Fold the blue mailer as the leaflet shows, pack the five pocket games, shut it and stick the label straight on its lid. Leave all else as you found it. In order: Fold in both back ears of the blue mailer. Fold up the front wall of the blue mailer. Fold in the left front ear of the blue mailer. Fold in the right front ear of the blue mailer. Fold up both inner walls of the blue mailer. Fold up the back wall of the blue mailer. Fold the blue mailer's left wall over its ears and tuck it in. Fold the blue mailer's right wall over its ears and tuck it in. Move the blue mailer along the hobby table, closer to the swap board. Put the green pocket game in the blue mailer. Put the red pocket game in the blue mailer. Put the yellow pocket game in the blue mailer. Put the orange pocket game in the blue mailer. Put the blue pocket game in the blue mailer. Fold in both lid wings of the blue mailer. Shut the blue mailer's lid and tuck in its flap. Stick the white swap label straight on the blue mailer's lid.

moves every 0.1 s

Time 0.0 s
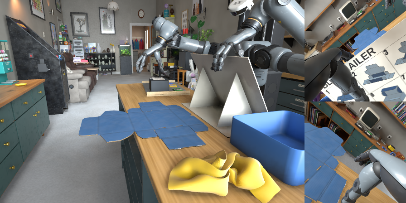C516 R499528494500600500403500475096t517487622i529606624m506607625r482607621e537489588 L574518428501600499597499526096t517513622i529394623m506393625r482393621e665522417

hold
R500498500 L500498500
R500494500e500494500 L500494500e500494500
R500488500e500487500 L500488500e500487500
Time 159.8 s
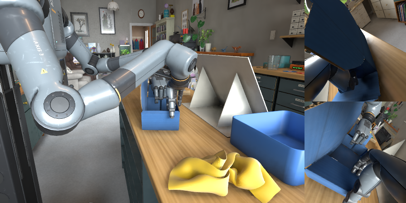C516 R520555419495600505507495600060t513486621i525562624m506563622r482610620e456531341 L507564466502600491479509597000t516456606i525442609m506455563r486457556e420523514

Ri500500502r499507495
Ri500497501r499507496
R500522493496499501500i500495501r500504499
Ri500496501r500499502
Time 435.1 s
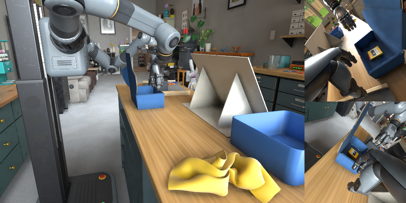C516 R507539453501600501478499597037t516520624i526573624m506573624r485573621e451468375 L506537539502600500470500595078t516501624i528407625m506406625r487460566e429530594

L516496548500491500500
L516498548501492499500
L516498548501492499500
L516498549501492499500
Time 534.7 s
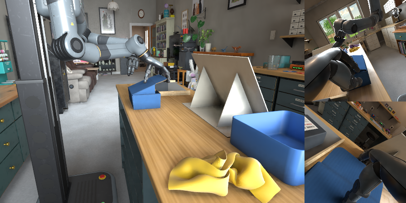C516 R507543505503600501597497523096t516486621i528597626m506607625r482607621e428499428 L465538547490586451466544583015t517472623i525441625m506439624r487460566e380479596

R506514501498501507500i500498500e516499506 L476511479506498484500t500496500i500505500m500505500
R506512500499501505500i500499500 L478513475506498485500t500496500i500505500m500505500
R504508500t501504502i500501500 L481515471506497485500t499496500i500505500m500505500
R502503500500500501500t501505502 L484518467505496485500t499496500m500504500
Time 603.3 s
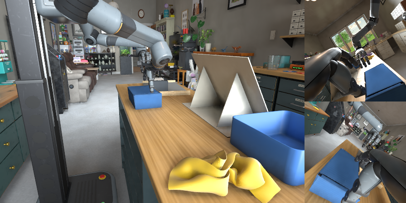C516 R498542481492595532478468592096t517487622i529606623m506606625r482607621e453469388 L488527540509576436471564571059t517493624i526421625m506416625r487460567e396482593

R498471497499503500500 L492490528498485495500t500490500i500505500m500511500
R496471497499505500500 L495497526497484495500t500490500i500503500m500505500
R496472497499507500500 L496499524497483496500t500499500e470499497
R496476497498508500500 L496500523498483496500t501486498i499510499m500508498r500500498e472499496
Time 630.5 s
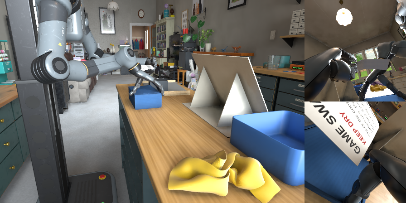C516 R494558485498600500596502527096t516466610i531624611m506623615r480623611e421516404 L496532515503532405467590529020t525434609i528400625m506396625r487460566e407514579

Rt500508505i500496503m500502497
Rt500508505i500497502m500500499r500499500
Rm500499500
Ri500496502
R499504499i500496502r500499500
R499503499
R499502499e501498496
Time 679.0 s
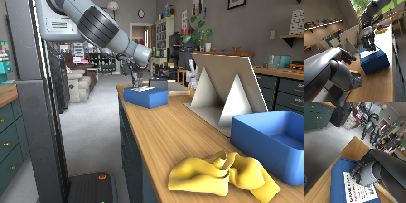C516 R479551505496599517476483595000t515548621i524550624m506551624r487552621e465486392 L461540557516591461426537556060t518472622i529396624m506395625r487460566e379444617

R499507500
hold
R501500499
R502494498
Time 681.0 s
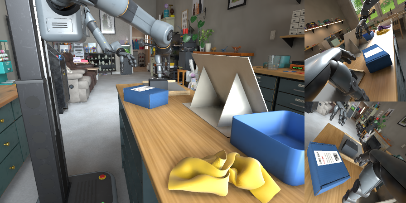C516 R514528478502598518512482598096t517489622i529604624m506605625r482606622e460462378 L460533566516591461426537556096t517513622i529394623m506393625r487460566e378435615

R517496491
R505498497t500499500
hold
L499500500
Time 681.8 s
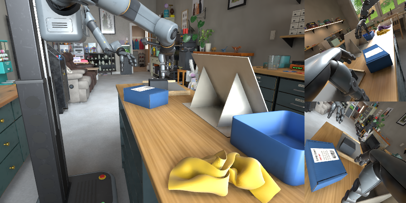C516 R516527476502598517513482598096t517487622i529604624m506607624r482607622e461461378 L460532567516591461426537556096t517513622i529394623m506393625r487460566e377435615

hold
R500500500
hold
hold
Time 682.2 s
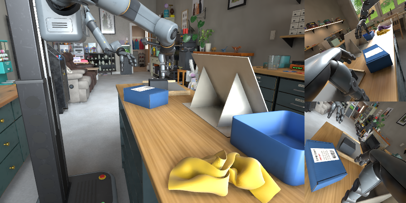C516 R516527476502598517513482598096t517487622i529604624m506607624r482607622e461462378 L460532567516591461426537556096t517513622i529394623m506393625r487460566e377435615

hold
hold
hold
hold
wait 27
done
